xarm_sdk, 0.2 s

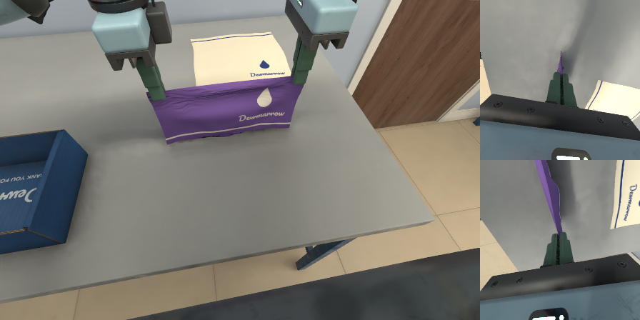R 532 -167 136, 0 0 -100, 100 -1 0, 2. L 531 67 137, -1 -2 -100, 100 -1 -1, 2. Base. Head -10 56. Camera 229 -12 363, 55 -10 -83, -17 -98 0
right.set_servo_cartesian([531.8, -166.8, 136.4, 179.9, -0.2, 89.5])
right.set_gripper_position(19)
left.set_servo_cartesian([531.1, 66.6, 136.8, -179.6, 1.0, 89.6])
left.set_gripper_position(19)
base.move(0.0, 0.0, 0.0)
head.move(-10.0, 56.1)

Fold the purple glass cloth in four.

right.set_servo_cartesian([530.2, -167.2, 134.9, 179.7, -0.1, 89.5])
right.set_gripper_position(7)
left.set_servo_cartesian([529.5, 66.5, 135.3, -179.9, 0.8, 89.6])
left.set_gripper_position(15)
base.move(-0.1, 0.2, 0.0)
